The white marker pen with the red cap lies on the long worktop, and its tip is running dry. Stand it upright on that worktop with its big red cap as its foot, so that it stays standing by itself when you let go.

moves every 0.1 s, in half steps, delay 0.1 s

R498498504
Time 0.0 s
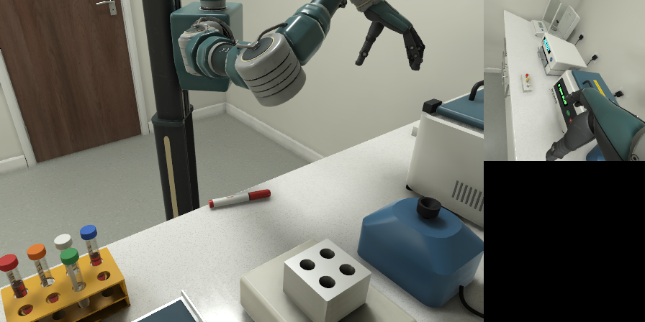C530 R583568479500600501598500482096t515488623i521606624m504606625r487607622l472604602e513553423

Rm500498500
Ri498500500m500481499r500489501l500498501
Ri496500500m500456485r500458494l502476507
R498500501i495500500m502446462r502437467l506446496
Rm502461457r503451448l507440468
Ri498500500m502484470r502479458l505464455
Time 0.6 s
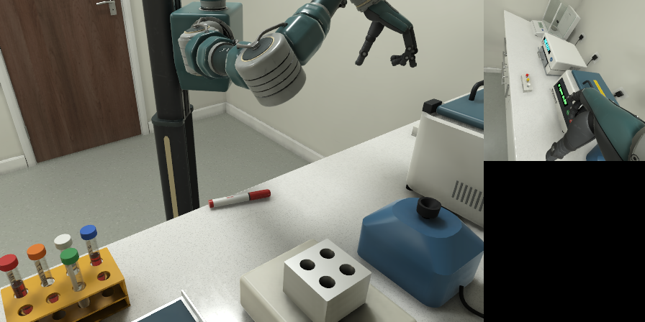C530 R583568479500600501598500482075t515488623i517605624m505552598r489548601l476560605e513553423

Rl501490466
Rm500499494l500501485
Ri500499500m500500496r500501495
R492500499505508504500t500506501i500494501l501501497
R483504490515520507500t500511501i500489501
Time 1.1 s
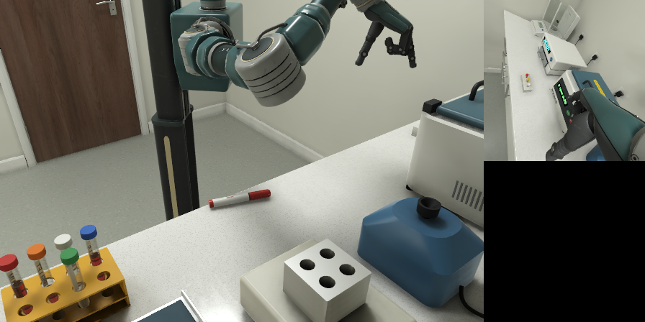C530 R582568479500600501598500482071t515488623i515604624m506544575r490540568l479539561e513553422

R475510478524534513500t500512501i500486501l500500499
R468518469530546515500t500513500i500486500
R465524461534554518500t500512500i500487500
R464530459535556519500t500513500i500487500
R464532459533556519500t500513500i500495500
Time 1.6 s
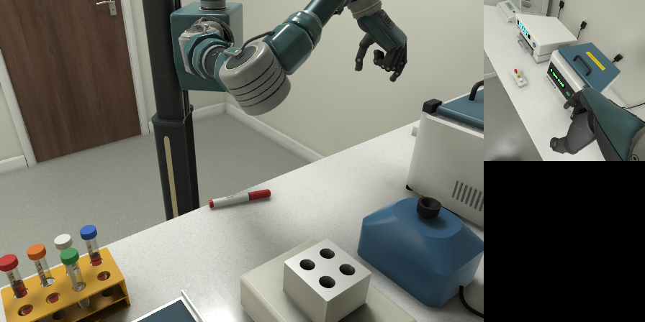C530 R575572472493596527585520451040t515508624i515582625m506544575r490540566l478539560e506556419

R464532459531556520500i500495500
R463532458530558518500t500502500i500496500
R463532458530558518500t500502500
R461532459528558519500t500503500i500496500m500500499
R461532459527558520500t501511498i501489498m500500497r500500498l501500498
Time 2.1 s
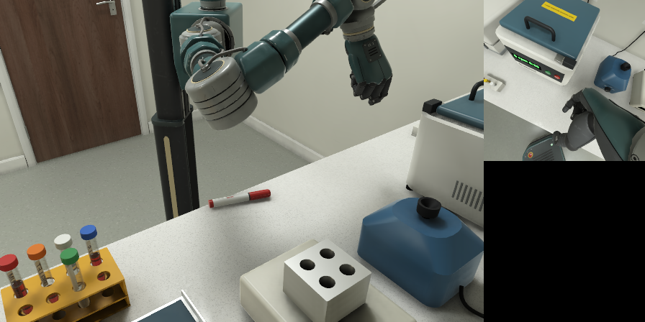C530 R566580462499583555547549426026t515518624i516574625m506544574r490540566l478539560e492561415

R459532458525560522500t500502500i500498500m500499500r501500500l501500500
R457532459524560520500t499497500i499504500m500500501r500500501
R455532460522560521500t499495501i499506501l500500501
R455530460522560521500
R454528462520560522500
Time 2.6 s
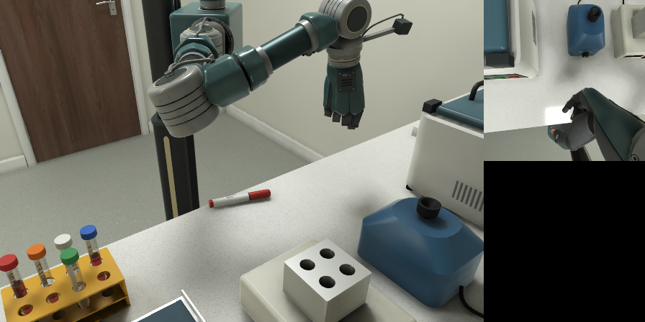C530 R557588451518571568495570428024t515520624i515574625m506544574r490540566l479539560e476563413

R452528463520560522500
R450528464519560523500
R450526464519560523500
R447526466519560523500
R445526467518560526500e442500511
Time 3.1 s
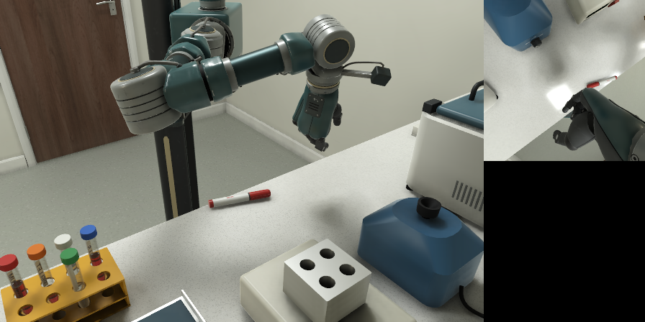C530 R545595441541565564449575458025t515519625i515574625m506544574r490540566l479539560e460563415

R445524470518560526500
R443522471517560527500
R440522474517560527500
R440522476517560527500
R440522476517558527500e449492521
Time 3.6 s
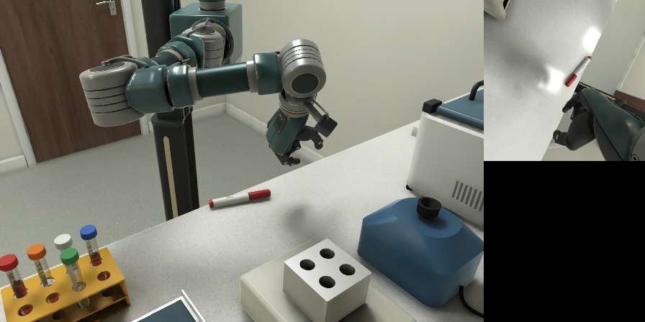C530 R531601432556567548422562505025t515519625i515574625m506544574r490540566l479539560e446561419

R439522479515558529500e450494523
R439520482515558529500e451494524
R435520484516558530500
R435520487518558529500
R434520490517558532500
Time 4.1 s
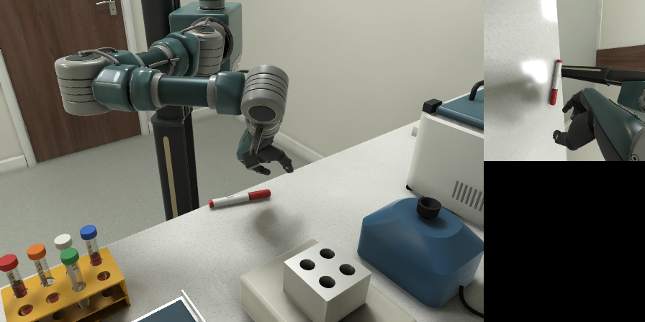C530 R516607426558577528425538554025t515519625i515574625m506544574r490540566l479539560e433559425

R434520493517558532500
R435518494517558532500
R439516496518554529500
R446514499516548526500e470488526
R457510501512538521500
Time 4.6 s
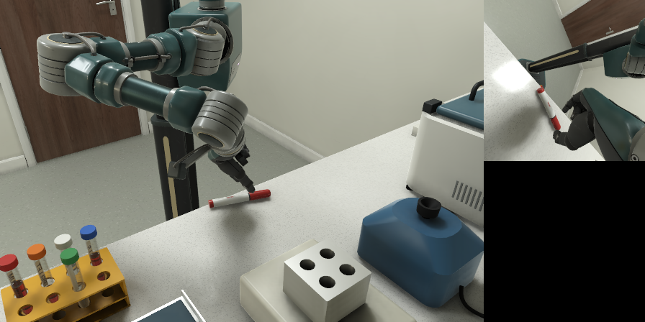C530 R499612424546588514455509589025t515519625i515574625m506544574r490540566l479539560e422552433

R468506503510530518500
R482504503505518511500
R492502503503508505500
hold
R501500502
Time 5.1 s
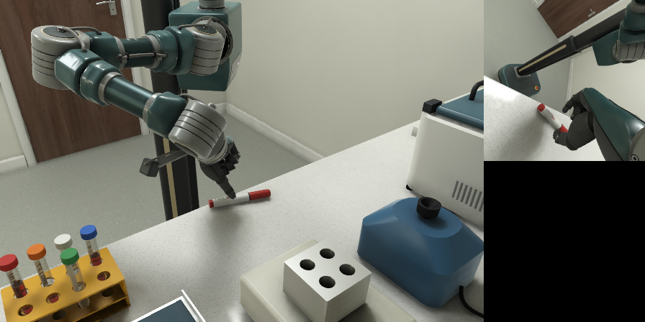C530 R492614424539591512472500596025t515519625i515574625m506544574r490540566l479539560e418550437

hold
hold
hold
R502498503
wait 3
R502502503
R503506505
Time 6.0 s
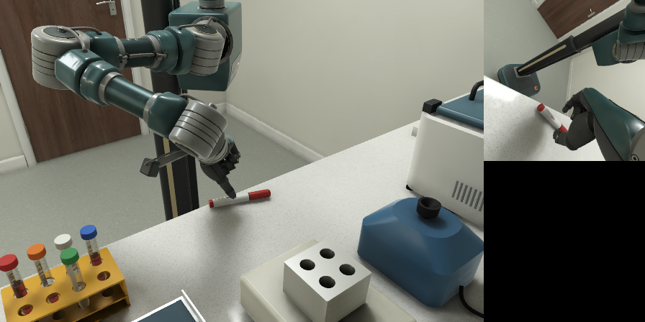C530 R492614424539591512472500596025t515519625i515574625m506544574r490540566l479539560e418550437

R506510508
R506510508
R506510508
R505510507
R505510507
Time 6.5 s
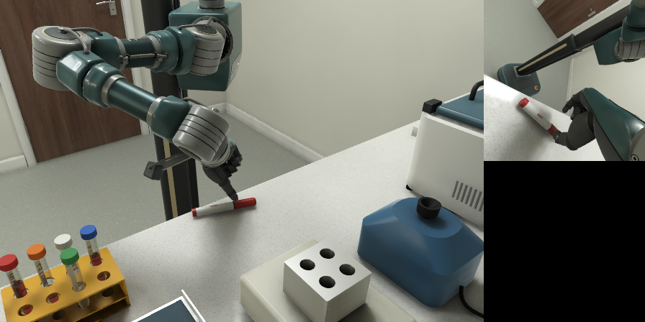C530 R493617425539591512472500596025t515519625i515574625m506544574r490540566l479539560e419551437

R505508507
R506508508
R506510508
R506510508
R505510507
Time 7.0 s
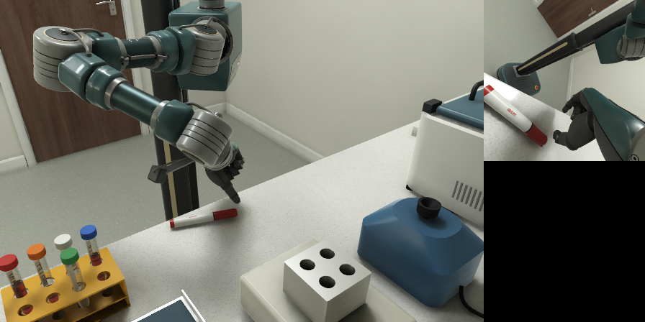C530 R494619427539591512472500596025t515519625i515574625m506544574r490540566l479539560e419551436

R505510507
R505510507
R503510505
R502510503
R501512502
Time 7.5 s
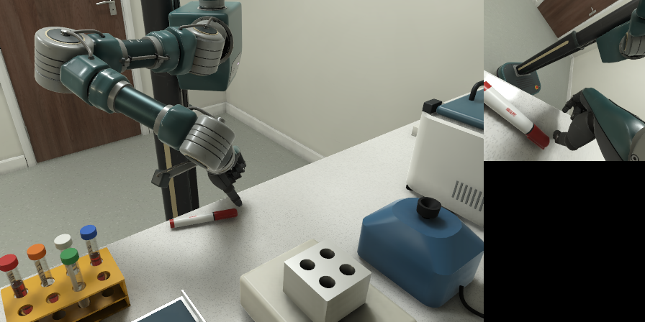C530 R495622428539591512472500596025t515519625i515574625m506544574r490540566l479539560e420551435

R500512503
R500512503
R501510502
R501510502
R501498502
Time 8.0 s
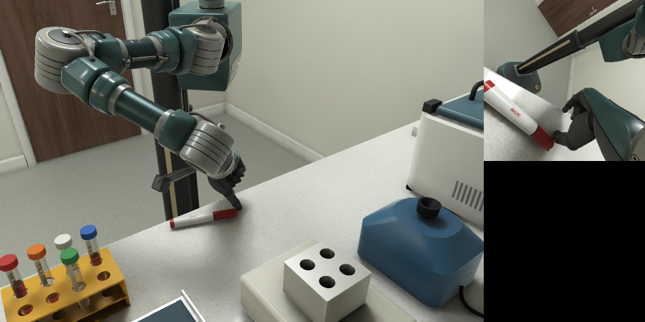C530 R495624428539591512472500596025t514519624i515574625m506544574r490540566l479539560e421551435

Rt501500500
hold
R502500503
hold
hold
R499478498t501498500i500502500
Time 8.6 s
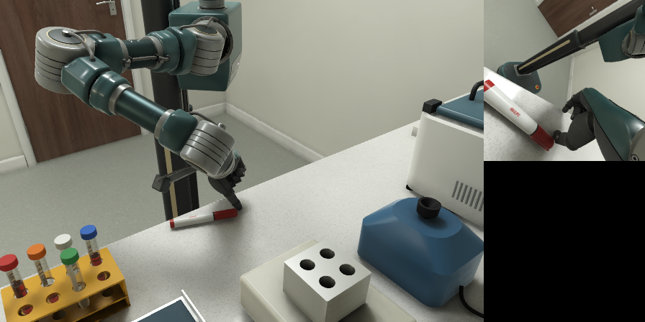C530 R495624428539591512472500596025t515519624i515574625m506544574r490540566l479539560e421551435

R493458493
R477448482500500503500t500498500
R465452471498500504500
R456466458498502504500e489494512
R451484454498502504500e491500509
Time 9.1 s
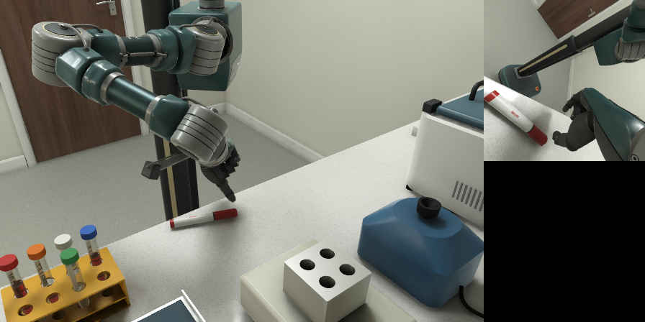C530 R491615424538592511472500596028t515517624i515576625m506544574r490540566l479539560e418548437

R450506452499504506500e497502502
R452520456e502504496
R464530466500502503500
R478532479
R491522491
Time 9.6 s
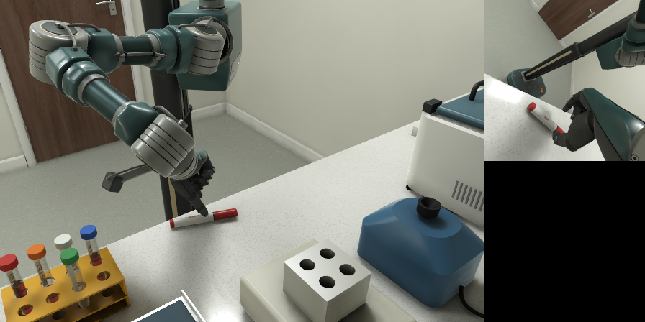C530 R479617412536593510474500597028t515517624i515576625m506544574r490540566l479539560e417549439

hold
hold
hold
R498500501
R496502498
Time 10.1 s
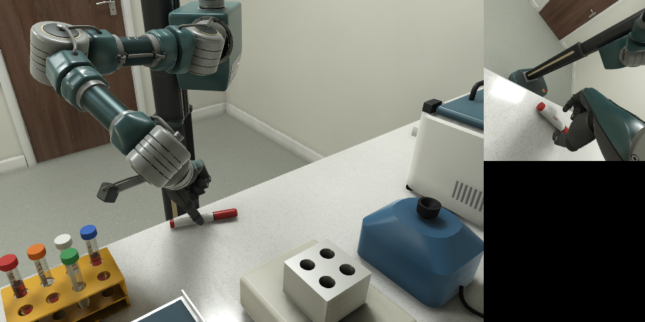C530 R477620411535593510474500597028t515517624i515576625m506544574r490540566l479539560e417549438

R494504495
R494504492
R494504492
R497504495
R500508500
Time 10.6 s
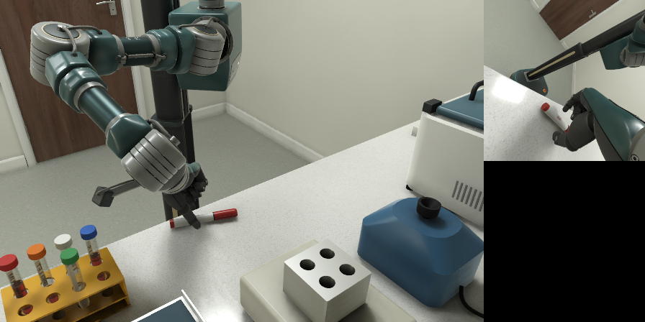C530 R476620409535593509475500597028t515517624i515576625m506544574r490540566l479539560e418549438

R501510502
R501512502
R501512502
R502512503
R502510503498500501500
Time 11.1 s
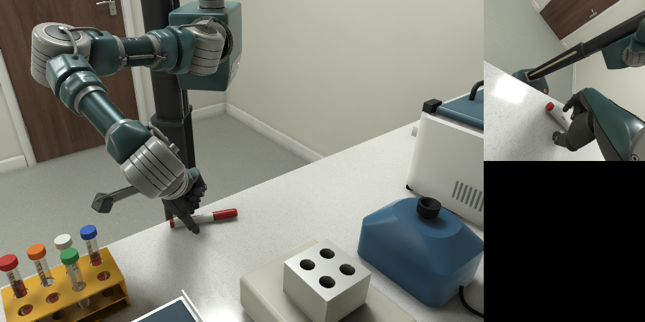C530 R475623409535593510474500597028t515517624i515576625m506544574r490540566l479539560e418550437

R501510502
R501498502500500500500
hold
hold
hold
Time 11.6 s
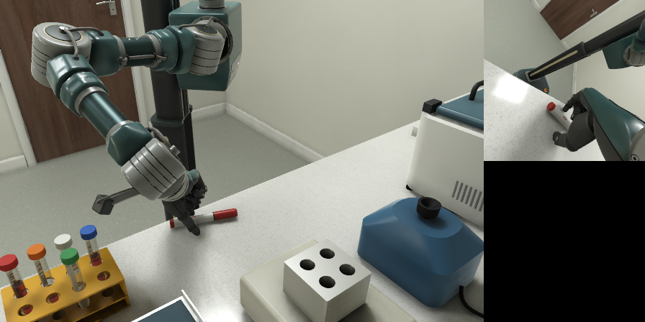C530 R475624409535593509475500597028t515517624i515576625m506544574r490540566l479539560e418550437

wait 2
Rt500504500i500496500
Rt500510500i500491500
Rt500512500i500488500
Rt500511500i500488500
Rt500501500i500498500
